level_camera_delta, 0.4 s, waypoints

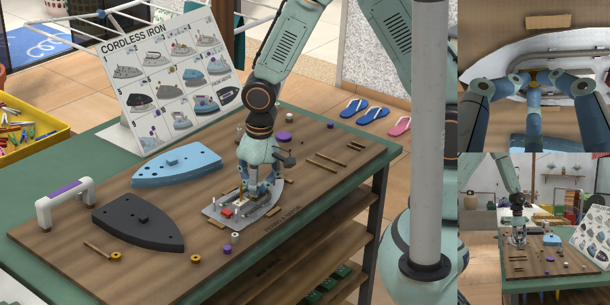R 62 870 1328, -2 100 4, -96 -1 -27, 10, tips 0 -13 146, 12 5 146, -11 7 146. Base. Camera 912, 0 50 86, 100 0 0

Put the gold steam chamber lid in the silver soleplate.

R500501500500500500507t500496500i503502500m497501500
